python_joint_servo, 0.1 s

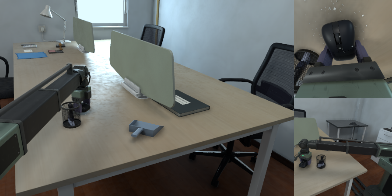R joints 31 228 222 0 -90 -73, 782 -431 777, 0 0 -100, 67 -74 0, 62. Torso joints 490. Base. Camera -364 -197 1295, 82 -43 -37, -45 -89 4
arm.servo_j([0.533, 0.228, 0.222, 0.004, -1.574, -1.270])
arm.gripper.move(0.062)
torso.move(0.490)
base.move(0.000, 0.000, 0.000)

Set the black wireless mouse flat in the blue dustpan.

arm.gripper.move(0.057)
torso.move(0.518)
